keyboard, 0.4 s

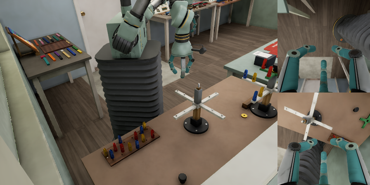R 151 446 812, 0 100 0, -89 0 -46, 42, tips 0 -29 147, 25 15 147, -25 15 147. L 305 465 1453, 0 100 0, -43 0 -90, 50, tips 0 33 146, 28 -17 146, -29 -17 147. Base. Camera 829, -6 55 83, 99 10 0

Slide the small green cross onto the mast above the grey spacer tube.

R> a3 r1 w1 L> a3 r1 w1 x1 B 11 2 0.0
